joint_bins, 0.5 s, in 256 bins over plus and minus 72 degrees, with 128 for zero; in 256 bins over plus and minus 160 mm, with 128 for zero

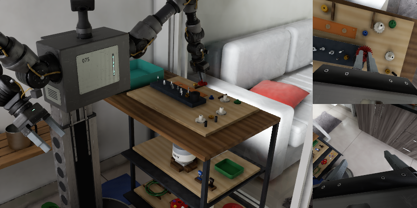R joints 1 145 -38 141 15 4 -84, 407 -393 367, 62 34 -71, 60 -78 15, 110. L joints -14 130 -75 119 2 -10 1, 145 722 175, 5 33 -94, 99 -15 0, 13. Torso joints 773. Base. Camera 1281 -852 943, -62 65 -44, 72 69 0

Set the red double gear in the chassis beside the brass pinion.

128 128 128 128 128 128 128 255 143 120 91 139 145 113 116 1 128 128 128 128
